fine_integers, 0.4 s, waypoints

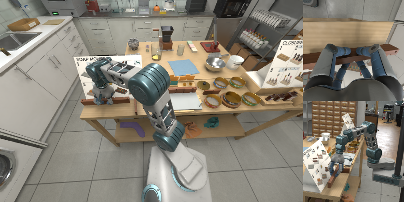R 367 531 76, 7 26 -96, 54 81 26, 30, tips 0 -24 156, 24 0 157, 0 25 157, -25 0 156. Base. Camera 13 175 604, 59 9 -80, 15 -99 0
36749,53058,7603,-8819,-29788,-4243,3046,0,-2422,15625,2420,0,15702,0,2524,15679,-2541,0,15643,0,0,0

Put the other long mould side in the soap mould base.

37450,46258,11725,-9087,-30138,-4221,1478,0,-506,14613,-784,0,13699,0,-580,13776,563,0,13840,-3,0,0
